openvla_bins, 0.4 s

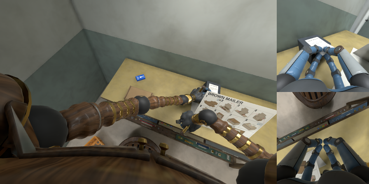R 326 229 829, -9 36 93, 3 -93 36, 12, tips 0 -15 179, 16 0 179, 0 16 179, -16 0 179. L 607 9 952, 93 -19 31, 32 2 -95, 9, tips 0 14 179, 15 0 179, 0 -14 180, -16 0 179. Base. Camera 916, 0 -49 -87

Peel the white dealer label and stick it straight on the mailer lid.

128 128 128 128 128 128 16 128 128 128 128 128 128 128 128 128 128 128 128 128 128 128 128 128 128 0 128 124 127 125 128 126 128 134 126 133 128 126 128 128 128
